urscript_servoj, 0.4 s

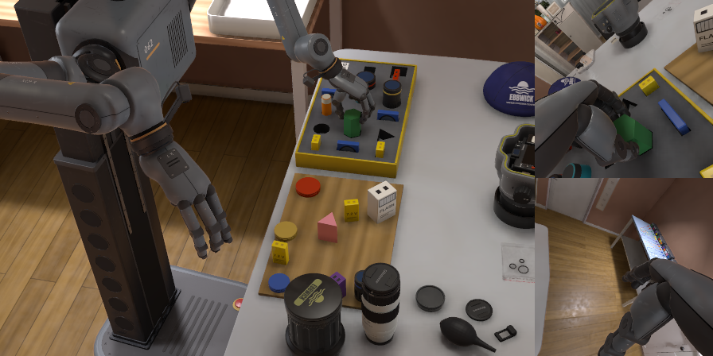R joints 63 138 -55 109 -73 65 -152, 421 -477 600, -1 0 -100, 87 -50 -1, 96, tips 17 -13 122, 29 106 123, 6 107 125, -18 107 121. L joints 10 89 -71 105 -23 -22 120, 412 406 106, 0 -1 -100, -99 -11 0, 38, tips 17 -19 123, 26 -73 125, 6 -73 125, -13 -42 57. Torso joints 759. Base. Camera 895 -1243 1517, -30 66 -69, 93 35 -7
servoj([1.0946, 2.4081, -0.9540, 1.9030, -1.2679, 1.1315, -2.6550]) # right
rq_move(0) # right
set_thumb([0.017, -0.013, 0.122]) # right
set_index([0.029, 0.106, 0.123]) # right
set_middle([0.006, 0.107, 0.125]) # right
set_ring([-0.018, 0.107, 0.121]) # right
servoj([0.1764, 1.5549, -1.2431, 1.8340, -0.3957, -0.3879, 2.0872]) # left
rq_move(155) # left
set_thumb([0.017, -0.019, 0.123]) # left
set_index([0.026, -0.073, 0.125]) # left
set_middle([0.006, -0.073, 0.125]) # left
set_ring([-0.013, -0.042, 0.057]) # left
set_torso([0.759])
set_base([0.000, 0.000, 0.0000])

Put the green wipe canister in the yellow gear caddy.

servoj([1.0950, 2.4086, -0.9555, 1.9033, -1.2677, 1.1302, -2.6556]) # right
servoj([0.1562, 1.4832, -1.2303, 1.7574, -0.4361, -0.3778, 2.0974]) # left
rq_move(195) # left
set_thumb([0.018, -0.034, 0.121]) # left
set_index([0.025, -0.064, 0.124]) # left
set_middle([0.006, -0.065, 0.123]) # left
set_ring([-0.013, -0.041, 0.057]) # left
set_base([0.000, 0.000, 0.0003])
